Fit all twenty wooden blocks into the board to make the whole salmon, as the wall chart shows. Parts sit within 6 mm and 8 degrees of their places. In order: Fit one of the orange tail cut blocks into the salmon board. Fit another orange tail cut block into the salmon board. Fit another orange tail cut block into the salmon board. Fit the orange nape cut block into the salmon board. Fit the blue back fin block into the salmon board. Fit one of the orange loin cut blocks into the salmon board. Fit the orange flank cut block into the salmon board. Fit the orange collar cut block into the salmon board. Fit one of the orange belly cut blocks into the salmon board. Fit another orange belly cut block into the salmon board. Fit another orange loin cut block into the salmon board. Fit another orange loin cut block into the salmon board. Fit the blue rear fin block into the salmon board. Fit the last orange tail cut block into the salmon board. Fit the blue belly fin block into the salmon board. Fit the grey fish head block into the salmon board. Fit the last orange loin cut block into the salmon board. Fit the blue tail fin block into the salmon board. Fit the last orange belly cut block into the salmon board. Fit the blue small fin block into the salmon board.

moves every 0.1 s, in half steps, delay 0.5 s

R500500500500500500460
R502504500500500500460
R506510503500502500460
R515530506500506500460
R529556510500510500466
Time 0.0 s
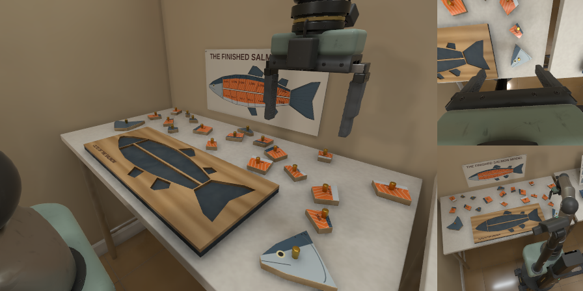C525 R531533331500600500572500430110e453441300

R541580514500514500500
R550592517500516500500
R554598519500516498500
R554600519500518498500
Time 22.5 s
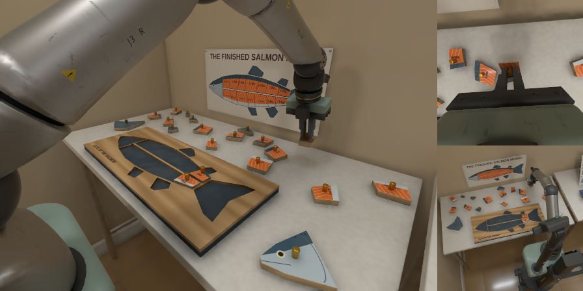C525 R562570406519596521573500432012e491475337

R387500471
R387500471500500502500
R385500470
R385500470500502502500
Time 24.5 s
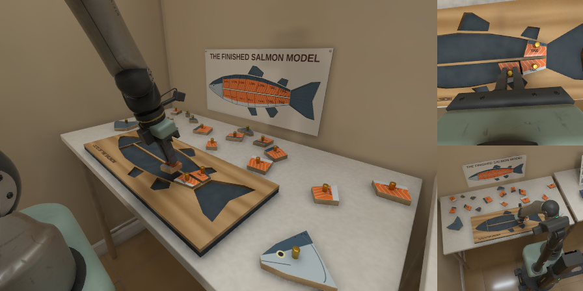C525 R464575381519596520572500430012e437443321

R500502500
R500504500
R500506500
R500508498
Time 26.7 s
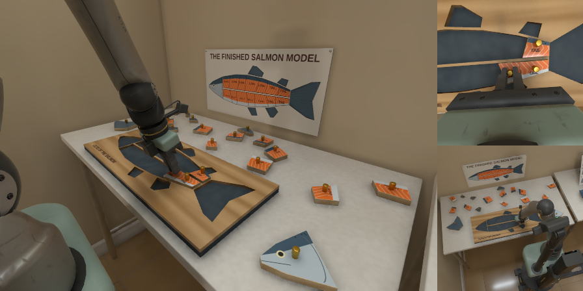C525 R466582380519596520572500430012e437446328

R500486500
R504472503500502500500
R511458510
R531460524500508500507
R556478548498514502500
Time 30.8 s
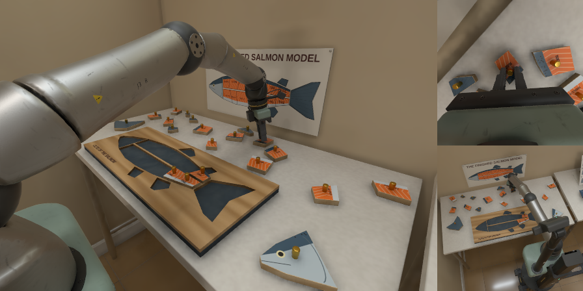C525 R539587442519598504516500401012e478505368

R500482500
R498460500
R496442499500496500500
R482436500500484500500
R464442499500472500500
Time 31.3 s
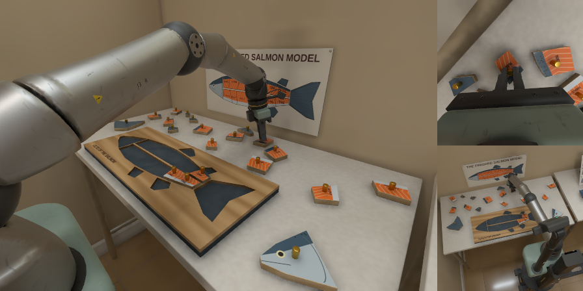C525 R539587442519598503516500401012e478505368

R444460498500456500500
R430480499498442500500
R419494499498436500500
R417498499500434500500
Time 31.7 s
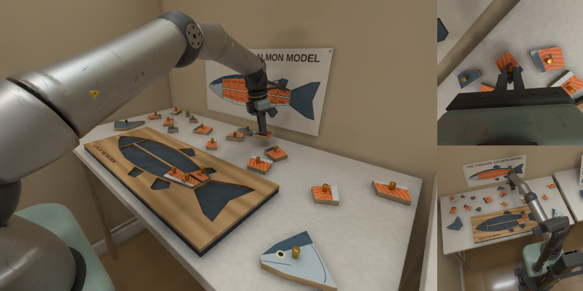C525 R538577442519598504519500402012e477501367

R418500497500432502500
R420500495500432502500
R418500497500432500500
R418500497500434500500
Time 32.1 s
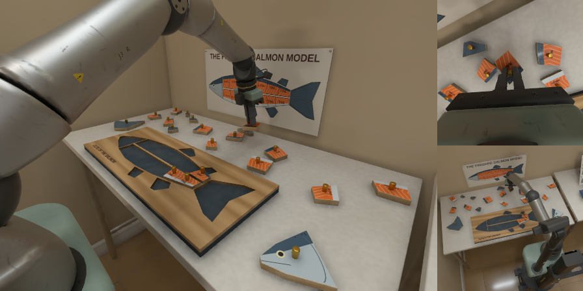C525 R525570442516598510553500415012e472486363

R418500497500434500500
R418500497500432500500
R418500497498432500500
R420500497498434502500
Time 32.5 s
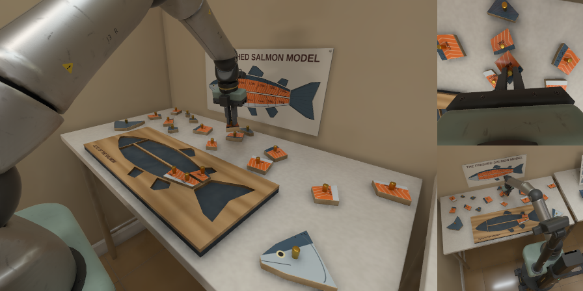C525 R507570441509598517588500453012e469476356

R419498499500434502500
R418498497500432500500
R418500497500432500500
R418502497500434500500
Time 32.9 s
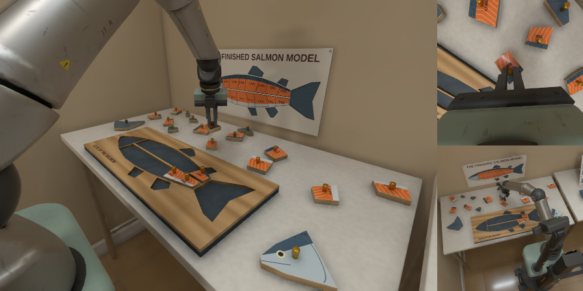C525 R488570441500598519600499503012e468470352

R418502495500434502500
R418500497500432502500
R420500497500432500500
R418500497500434500500
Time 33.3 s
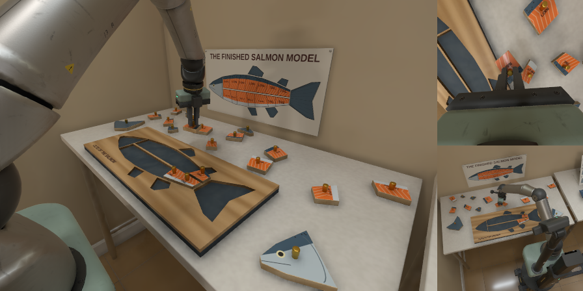C525 R470570440490598516585500552012e469470351

R418500497500434500500
R422500498500436500500
R430502497500442500500
R444508497500454500500
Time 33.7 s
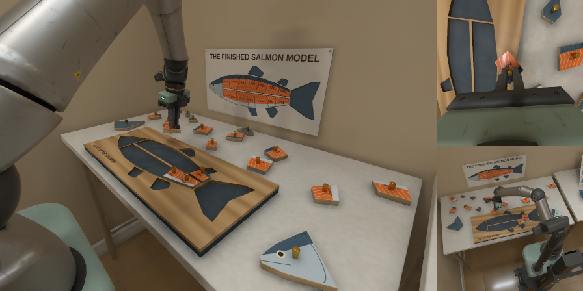C525 R452570440483598509549500587012e469472353

R466520499500472500500
R484530500500486500500
R494528499
R498520500
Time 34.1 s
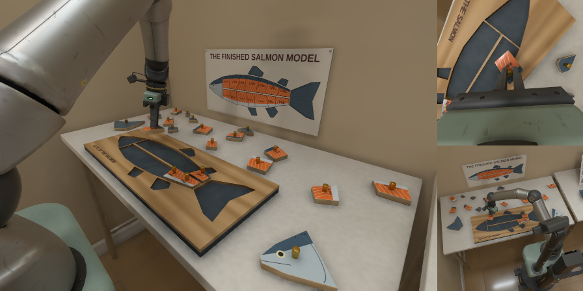C525 R435570439481598500501500600012e466475358

R500514500
R502510500500500500500
R502508500
R500506500
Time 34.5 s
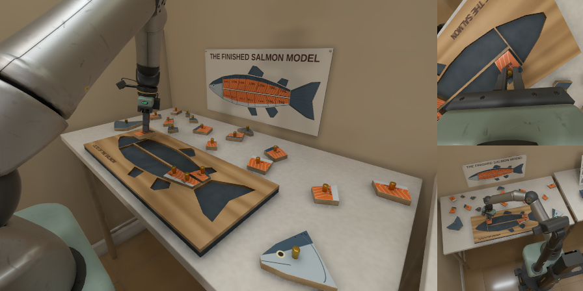C525 R428575439481598496482500598012e464479362

hold
hold
hold
R502502500
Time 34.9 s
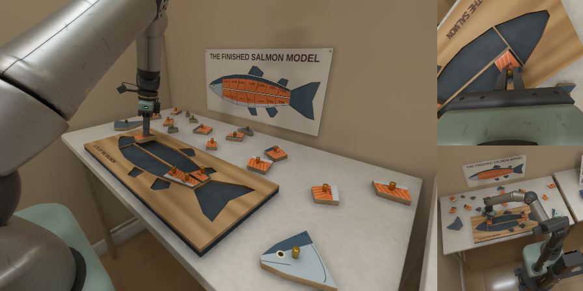C525 R428578439481598496481500598012e464481363

R502504498
R502506498
R500506500
R500508500
R500508500
R500510500
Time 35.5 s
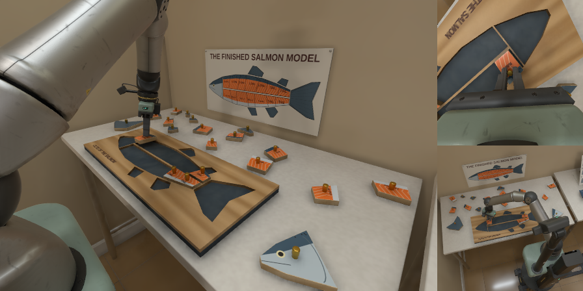C525 R428578439481598496482500598012e464481363

R500510500
R496508503
R493504505
R493504505
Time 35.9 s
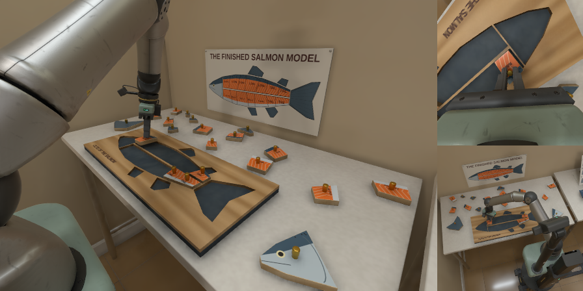C525 R428580439481598496482500598012e464482363

hold
hold
hold
R500502502500500500513
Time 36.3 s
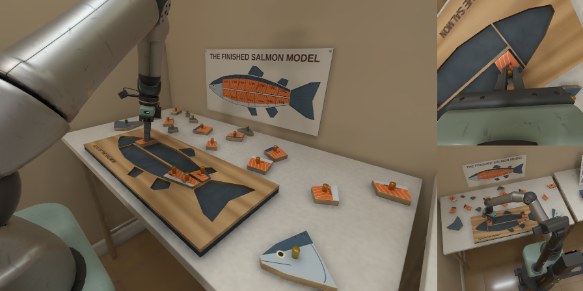C525 R428582439481598496482500598012e464483364

hold
hold
hold
R500494498
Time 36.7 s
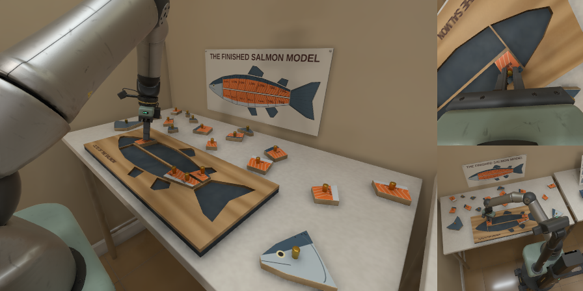C525 R427582439481598496482500598012e464484365

R500486500
R504472501
R512458504500498498500
R535460511501496492507
R566476523502494484500
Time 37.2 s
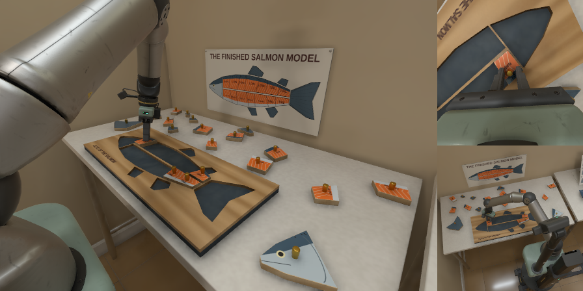C525 R427583440481598496482500598025e464484365

R592490533505492478500
R606498536507490477500
R614500538507490475500
R618500538508490473500
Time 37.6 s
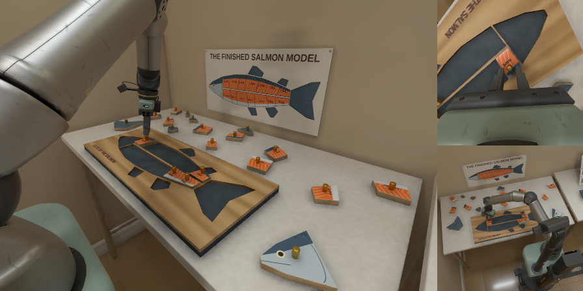C525 R429576440483598497481500598025e463481363

R616500538508490473500
R616500538510490473500
R618502538510488473500
R618500540510488473500e519530509
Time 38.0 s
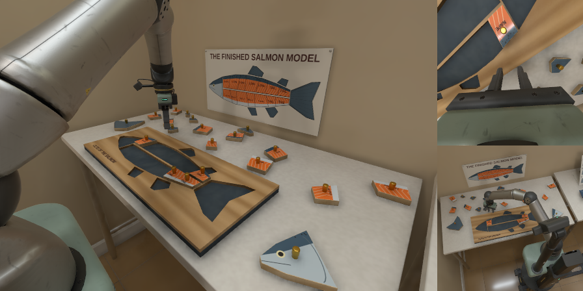C525 R450573447498600500474500597032e464482364

R618500540512490473500
R618500538512490473500
R616500540512490473500
R616500540513490476500
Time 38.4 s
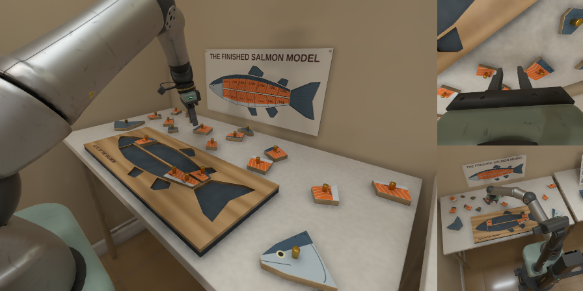C525 R475573455518598506467500594032e466486366

R610500537513488478500
R600500534511490477500
R577502528510492483500
R546502518508496489500
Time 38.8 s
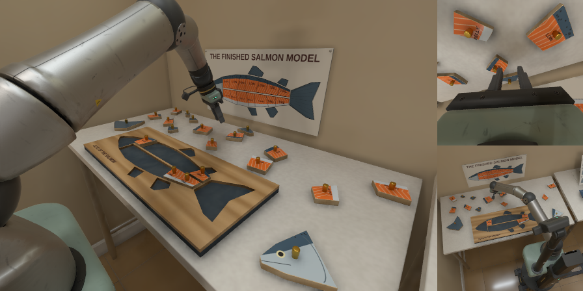C525 R501573464536592516459500591032e470493368

R521500507505498495500
hold
hold
hold
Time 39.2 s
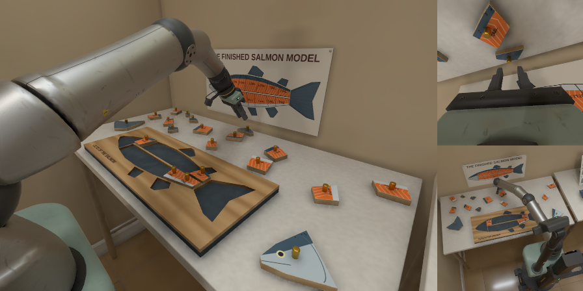C525 R524573471549583526453501588032e474503370

R500500502
hold
hold
R500514500
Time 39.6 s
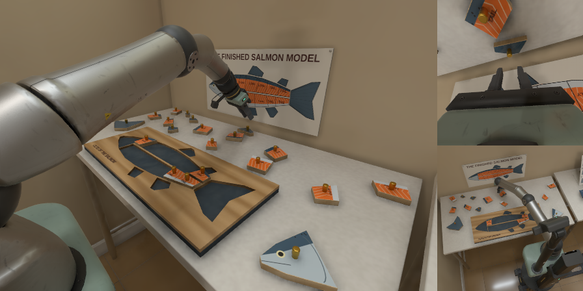C525 R529574473551581529451500587032e475506371

R500528500
R500540502
R500544502
R500538500
R500526500
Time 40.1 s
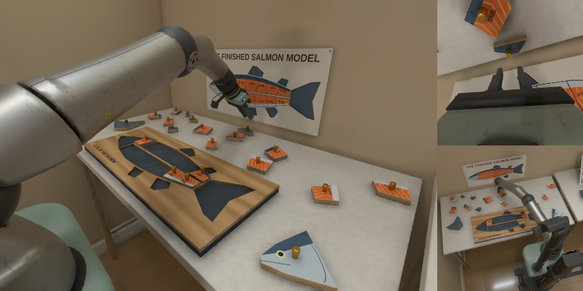C525 R529574473551581529451500587032e475506371

R500516500
R500510500
hold
hold
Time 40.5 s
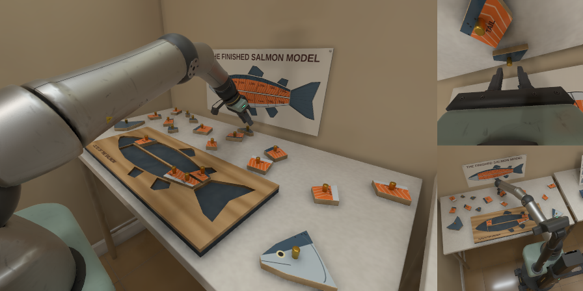C525 R529581473551581529451500587032e475510372

R502500500500500500468
hold
R500500500
hold
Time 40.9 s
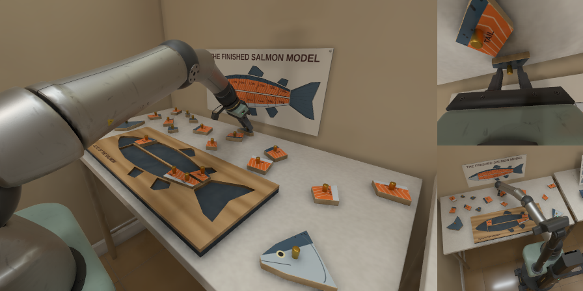C525 R529586473551581529451500587032e475512373

hold
hold
R500494500
R500484500
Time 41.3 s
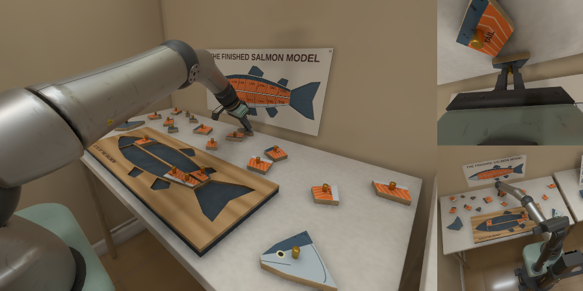C525 R529586473551581529451500587012e475512373

R500462498
R495442495
R482436481
R464442467
R445460446e489398458
R429480430e480396451
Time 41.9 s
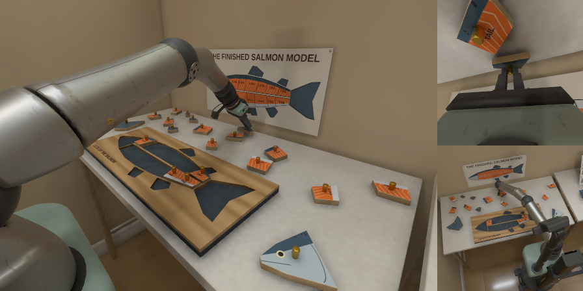C525 R529583473551581529451500587012e475511372

R420494421
R416500418
R416500416
R418502416498500502500
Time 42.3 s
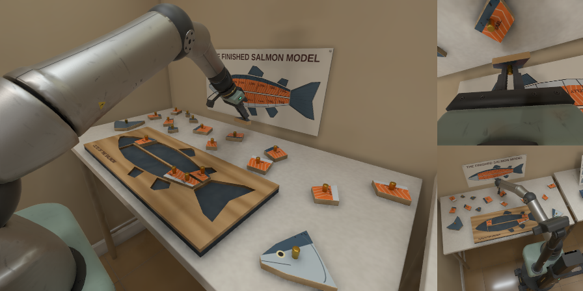C525 R523570468551581529451499587012e474497368

R416502418
R416502418
R416500418500498500500
R418502422
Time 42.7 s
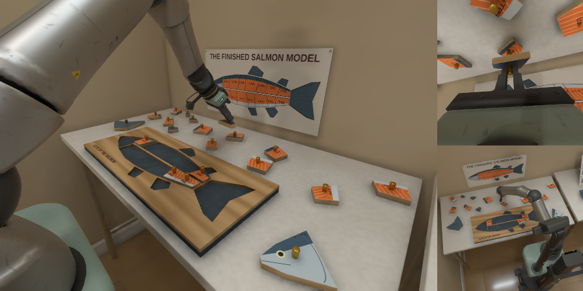C525 R506569450551581529451499587012e467476358

R426504432
R443508446
R466522467
R484534484
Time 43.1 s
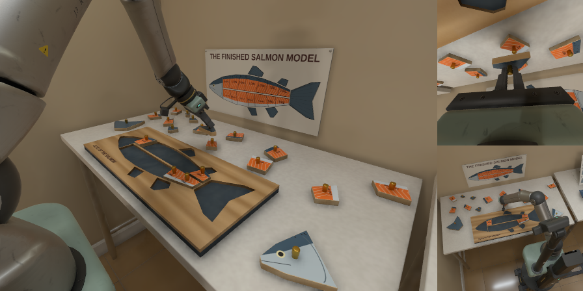C525 R487569432551581530451499587012e456462349

R495530495
R498520500
R498514502
R500510502
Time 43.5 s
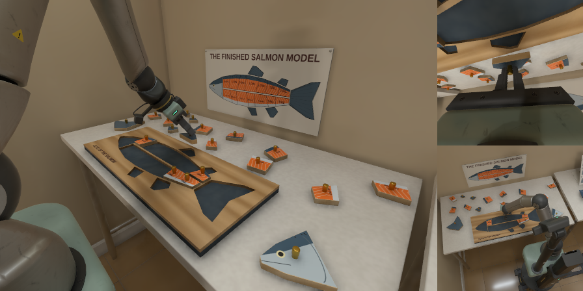C525 R473570418551581530450499587012e447454341

R500508500
R500506500
hold
hold
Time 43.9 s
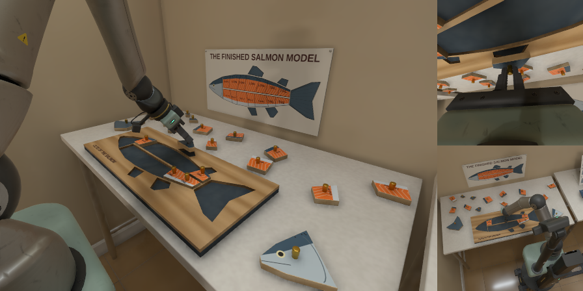C525 R472576417551581530450499587012e446456344

R500502500
R500504500498500502500
R500506500
R500508500
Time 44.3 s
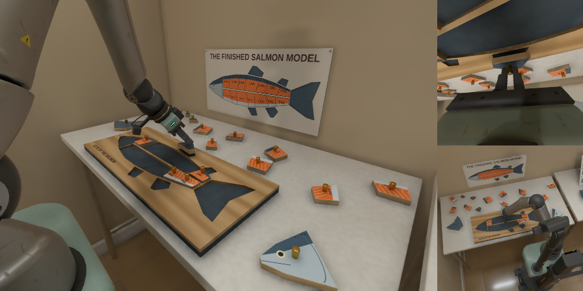C525 R472577417551581530450499587012e446457346

R500508500
R500508500
R500508500
R500510500
R500510500
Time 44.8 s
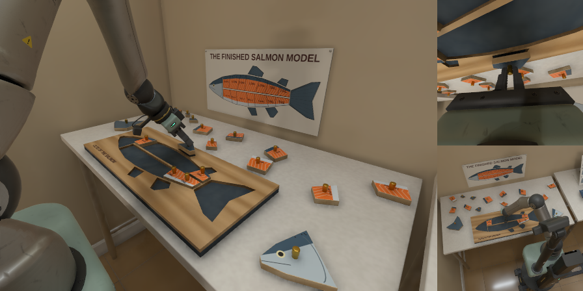C525 R472578417550582529450500587012e447458346

R500508500
hold
hold
R500502500500500500513
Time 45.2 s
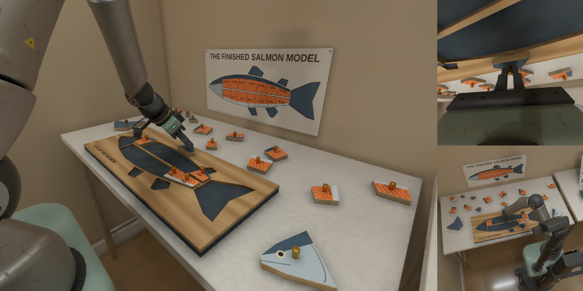C525 R472580417550582529450500587012e447459347

hold
hold
hold
R500494500
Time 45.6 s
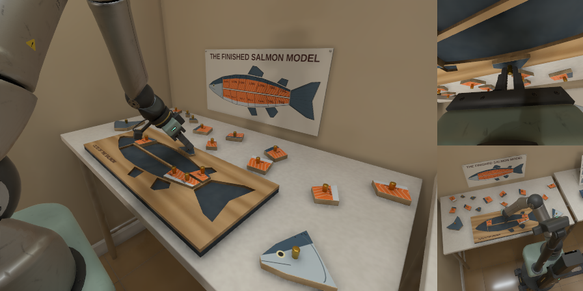C525 R472581417550581529450500587012e447459348

R500486500
R504474501500502500500
R512460500500506502500
R532460500497516508507
R562476502494530515500
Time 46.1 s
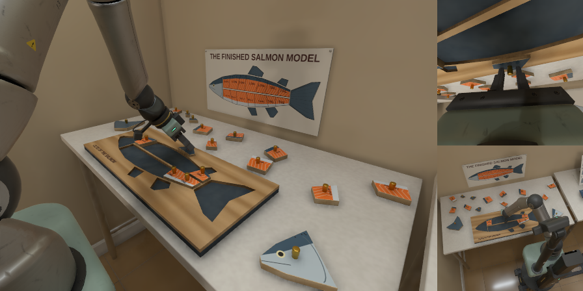C525 R472582417550581529450500587025e447460349

R590492504491540521500
R605498502493548525500
R611500503495552526500e588540508
R613500503496554528500
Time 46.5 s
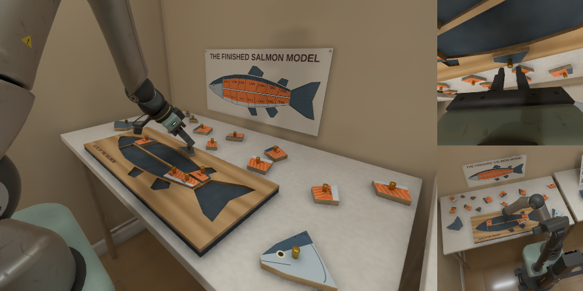C525 R473576417550582528452499588025e447457345

R615500503500554528500
R613500503502552527500
R613502503504554527500
R613502503509554525500
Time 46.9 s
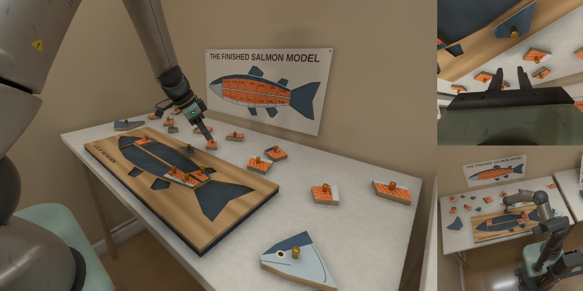C525 R491573418543590510479499598032e459460344

R607502502511550524500
R596502503511546520500
R574506502510534513500
R542512502507520507500
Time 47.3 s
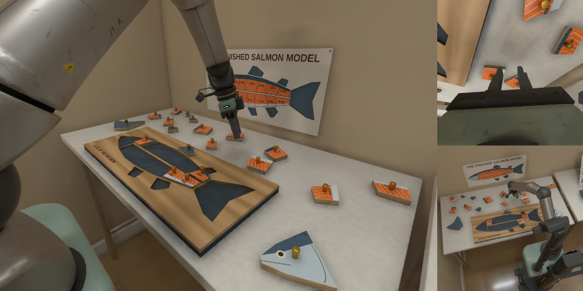C525 R516573418524597495520500598032e478471346

R518510502504510503500
R508506501
hold
hold
